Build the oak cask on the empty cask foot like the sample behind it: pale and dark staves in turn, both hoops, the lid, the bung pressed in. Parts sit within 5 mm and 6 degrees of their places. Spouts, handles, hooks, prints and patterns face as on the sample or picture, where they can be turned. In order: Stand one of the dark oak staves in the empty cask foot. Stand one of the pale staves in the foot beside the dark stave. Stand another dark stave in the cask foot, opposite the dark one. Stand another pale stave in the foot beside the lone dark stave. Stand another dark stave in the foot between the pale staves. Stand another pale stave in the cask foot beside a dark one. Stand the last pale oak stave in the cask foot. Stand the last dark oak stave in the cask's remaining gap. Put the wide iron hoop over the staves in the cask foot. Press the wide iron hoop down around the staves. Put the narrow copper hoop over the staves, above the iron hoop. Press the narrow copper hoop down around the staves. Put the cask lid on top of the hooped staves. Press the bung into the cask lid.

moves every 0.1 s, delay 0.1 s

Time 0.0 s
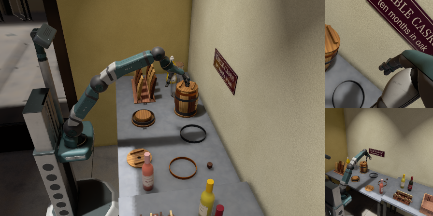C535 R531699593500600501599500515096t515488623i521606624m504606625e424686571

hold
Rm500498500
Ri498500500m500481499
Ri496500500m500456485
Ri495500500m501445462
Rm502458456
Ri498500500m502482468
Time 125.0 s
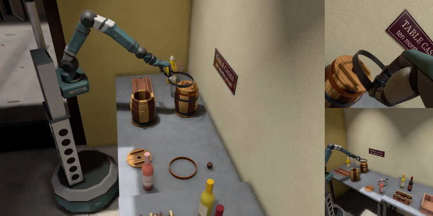C535 R520712646531595498595469494000t515542623i520553625m507553625e403623649

R500500518
hold
Rt501527487m497483489
R500500500500500499500
hold
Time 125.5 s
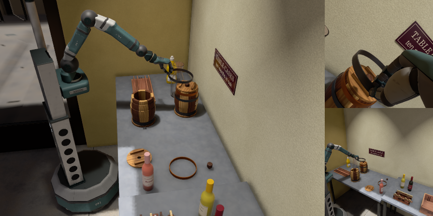C535 R520713654532595500595468500000t515542623i520553625m507553625e403623651

hold
R500499500
B493500498
B482500493
B468500487
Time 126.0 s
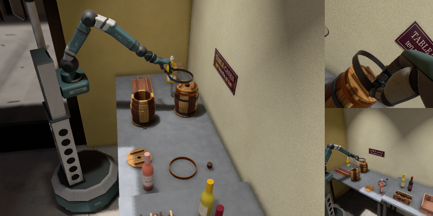C535 R520713654532595499595468500000t515542623i519553625m507553625e403623651

B457501482
B447501479
R499499499 B440501477
Rt500527487i499481491 B435501476
B434502474
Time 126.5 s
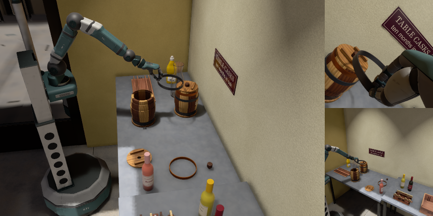C535 R500713632532595497595468494000t515542623i519553625m507553625e383623636

Ri498483492m498483489 B436502475
Rt500528486i497491496m498481488 B440501478
Ri496497498 B447501482
R500500502 B457501483
Rt504527487i496491497m499481488 B468501487
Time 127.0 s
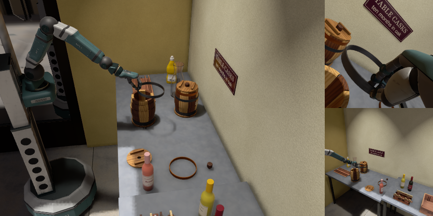C535 R469713603532595495594468486000t513541623i526552625m506554626e353623618

R502501501i496485494 B482500494
Rt503525488i495483493
hold
hold
Ri497482492
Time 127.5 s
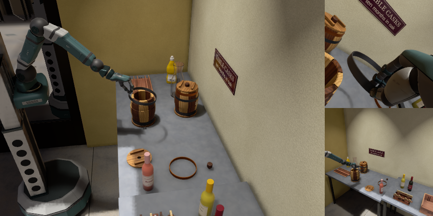C535 R461713597532595494593468483000t514542623i523555626m506554626e345623614

hold
R500499500
hold
hold
hold
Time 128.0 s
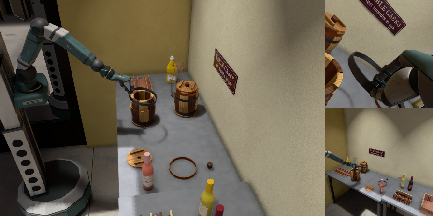C535 R461713596531595494593468483000t513542623i522554626m505554626e345623614

hold
R499492503500499498500
R498484508499499497500
R495483521499496495500
R494491533499494494500
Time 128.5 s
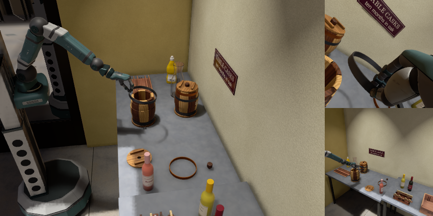C535 R461710598533594494593466484000t513542623i522554626m505554626e343622614

R493508542500493493500t505525488i498481491
R493524544500492494500
R493533539500493495500
R495534530500495496500i500479490m499481488
R496528521500496497500
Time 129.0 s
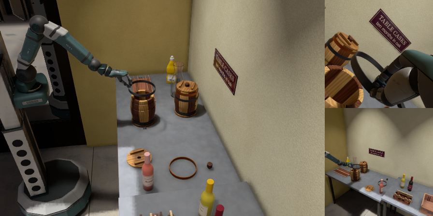C535 R458716617543590497590457495000t513542623i518554625m505553625e344621619

R498520514
R499510508t503526488i498484492m499481487
R499503504i497486494m498481487
R499500501500500500500i496488494
Rt503528487i496492497
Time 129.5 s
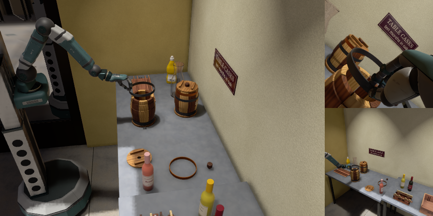C535 R457725623545589499589455499000t515540624i526551625m506553625e349625621

R500500500t503527487i497487494
R501506500501500502500
R501512500501501505500
R502516500501501506500
R501516499501501505500
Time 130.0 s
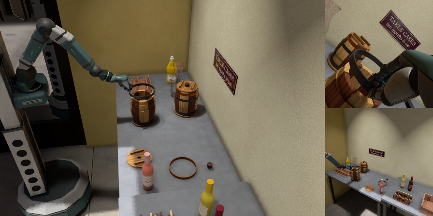C535 R457727623542591500591458498000t515541624i525553626m506553625e350625621

R500514500501501503500
R500511500
R499507500
hold
hold
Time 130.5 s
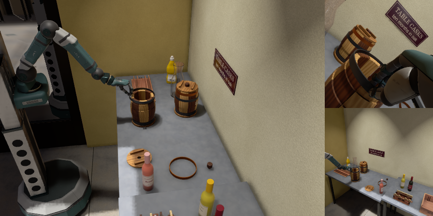C535 R457734623537593501593463497000t515541624i525553626m506553625e354628621

R500499500
hold
R500494500
R500490501
R500492503500499500500
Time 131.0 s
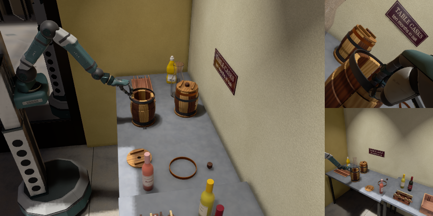C535 R457734623537593501593463497000t515541624i525553626m506553625e354628621

R500499506t503526488
R500505504
R500508502
R499506500500500499500
R500502500
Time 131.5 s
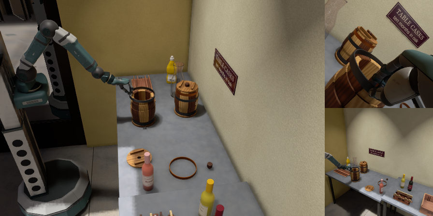C535 R457734625536593501593464498000t515541624i525553626m506553625e354628621

hold
hold
R500499500500500500500t502520492i497489496m499485491
Rt501507498i499496499m499495498
Rt500499500i500501500m501501500
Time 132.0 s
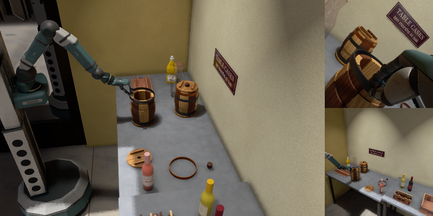C535 R457735625537593501593463498000t515541624i525553626m506553625e354628621

Rt500497500i500503500m502503500
Rt500495500i500505499m501504499
Rt500483500i499517499m500514499
Rt500480500i500519500m500520499
Rt500485500i499514500m500516500
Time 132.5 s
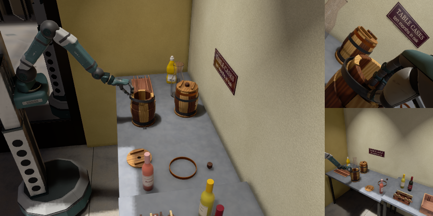C535 R457734625537593501593463498011t515534624i525561625m506560625e354628621

Rt500493500m500507500
hold
hold
hold
hold
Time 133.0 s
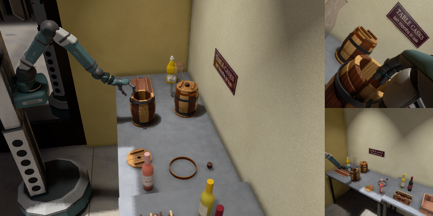C535 R457734625537593501593463498041t515519624i524575625m506574625e354628621

hold
R500499500
hold
R500497500
R500493500
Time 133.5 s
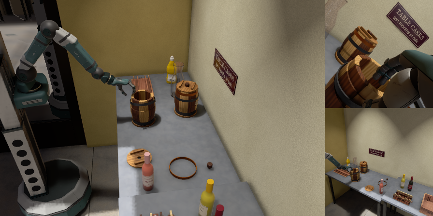C535 R457734625537593501593463498041t515519624i524575625m506574625e354628621

R500489500
R500487500
R500487500
R500491500
hold
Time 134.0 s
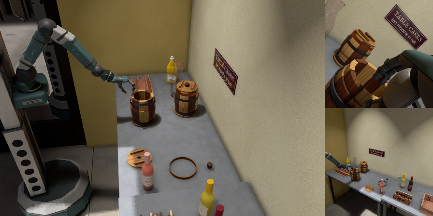C535 R457729625537593501593463498041t515519624i524575625m506574625e351626621

hold
R500500500
R501499499
R506498493500501500500
R513497485499502500500
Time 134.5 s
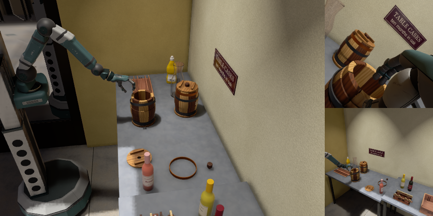C535 R457728625537593501593463498041t515519624i524575625m506574625e350625621

R522496475499504499500
R528497467499505499500
R531501463499506499500
R530507464499505499500
R522515473499504498500
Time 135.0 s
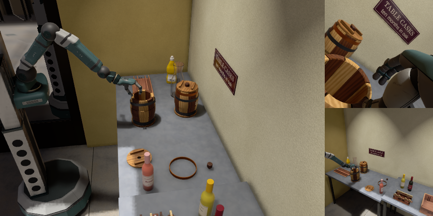C535 R470727610538593497592462491041t515519624i524575625m506574625e357630617

R513522483
R505524492
R501524497
R500520499500500500500
R500517498
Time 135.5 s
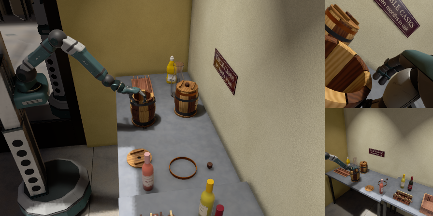C535 R475738604539592495591461489041t515519624i524575625m506574625e365639614

R500516498i500499500
R500516499500500500500t500501500
R499516499i500498500
R500517499
R500517499i501497500
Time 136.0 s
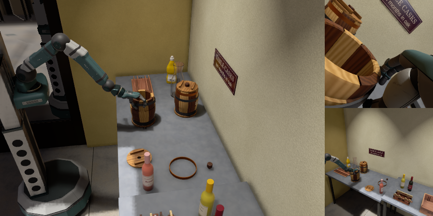C535 R475746602539592495591460488041t515520624i523576626m506574625e369643613

R500516500500500501500i501496499
R500510501
R499503501
R499491501i501497500
R500478502
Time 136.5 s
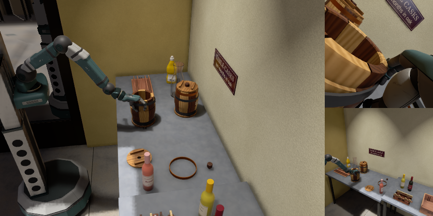C535 R475750602539592495591461487040t515520624i524575625m506574625e371646612

R500466502
R499460502
R496461504500499499500
R492465509i500502500
R481478522500497499500
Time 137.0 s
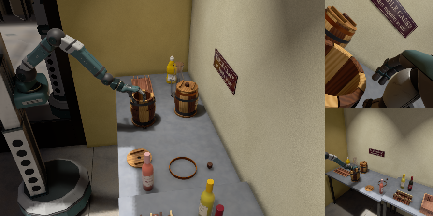C535 R474733603539592495591460488038t515520624i524572625m506574625e364637613

R471490534499495498500
R468497538499494497500
R470498536500494498500
R476499529500495499500
R483500521500496499500
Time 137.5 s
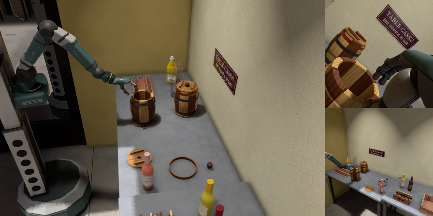C535 R460728620543590498590457497039t515520624i524574625m506574625e353628619

R491500512
hold
hold
hold
R504508499500500501500
R508516498500501502500
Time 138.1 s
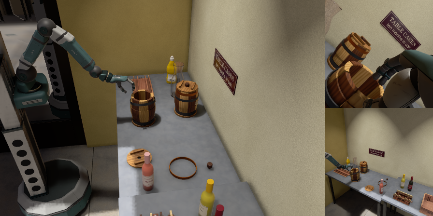C535 R457728624544590500590456499039t515520624i524574625m506574625e351626621

R512522496500501503500
R512522496500501503500
R509520496
R506517497500501501500
R503515497
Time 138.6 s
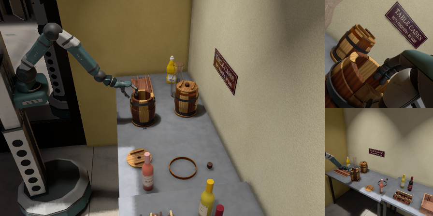C535 R462738622540592499592460498039t515520624i524574625m506574625e359632620

R501514497
R500513497
R500513497t500499500
R501510498
R501504499
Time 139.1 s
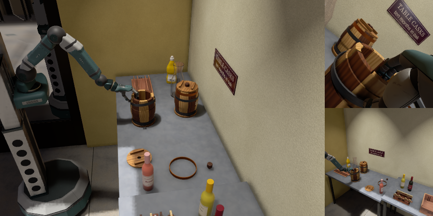C535 R462744621539592499592461497039t515520624i524574625m506574625e363636620

R497490502
R493478504500500498500
R490468506500499497500
R488465506500499497500
R489469506500499498500
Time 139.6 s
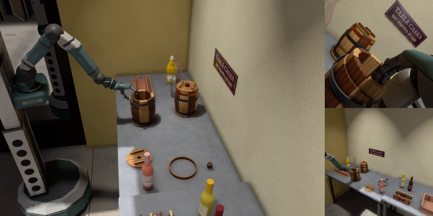C535 R460738622542591499591458498040t515519624i524574625m506574625e358632620

R492477504500499498500
R497488502
hold
hold
R510499502500500501500
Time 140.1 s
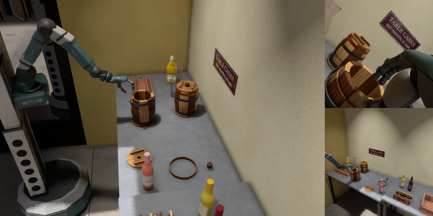C535 R457728624544590500590456499040t515519624i524574625m506574625e351626621

R521497505500499501500
R534496507500499502500
R544496508500498502500
R550499510500498502500
R552503511
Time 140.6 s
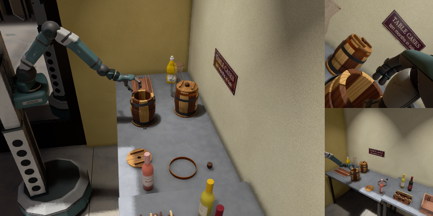C535 R470726626542591500591458501040t515519624i524574625m506574625e357630622

R547509510500499501500
R538513508500499501500
R523520505
R509525502
R502527500
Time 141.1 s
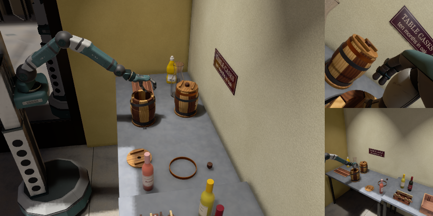C535 R491732631539592501592461503040t515519624i524574625m506574625e371645623

R500526500500500500500
R500521499
R500517498
R500515497
R500515498
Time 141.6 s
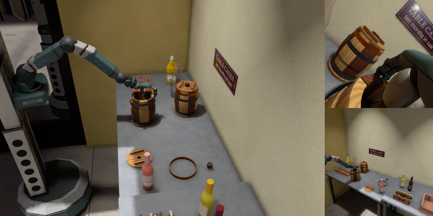C535 R491744630539592501592461503040t515519624i524574625m506575625e376652623

R500518497
R500518497m500496500
R500513498m500494500
R499505500
R499494500m499493500
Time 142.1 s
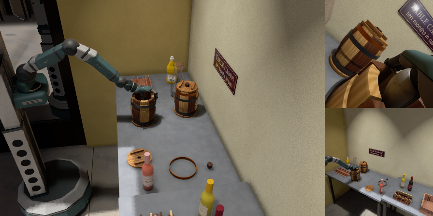C535 R492750629540592501592460502042t515519624i524574625m507578625e378656623

R499482500m499492499
R499470499
R499462500500500500500m500498499
R498461500m500502500
R493465499m501503500
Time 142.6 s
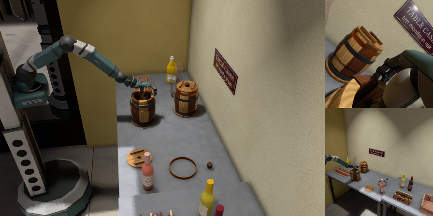C535 R491739629539592501592461502038t515519624i524574625m506571625e374649623

R477476496500501499500
R461488494m500502500
R452495493500501498500
R451498492500502498500
R453499492500502498500
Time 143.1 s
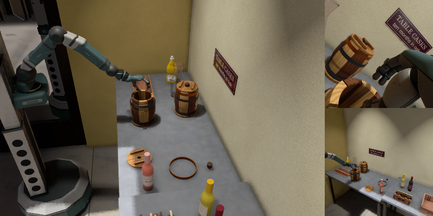C535 R477728627541591500591459501040t515519624i524574625m506574625e362635622

R457500493
R466500495500501499500
R476500496
R488500498
hold
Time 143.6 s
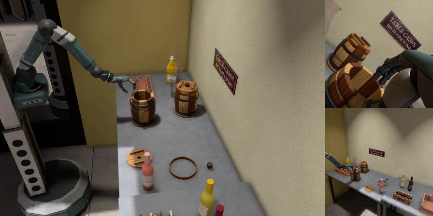C535 R458728624544590500590456499040t515519624i524574625m506574625e351626621

hold
hold
R504498491500502501500
R509497482500503501500
R515497470500505502500
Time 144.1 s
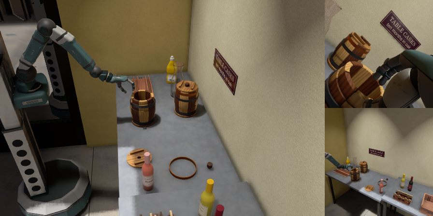C535 R457727623543590499590457498040t515519624i524574625m506574625e351626620

R519499463500507503500
R519504461500507503500
R517512464500506502500
R511520476500504501500
R505526489
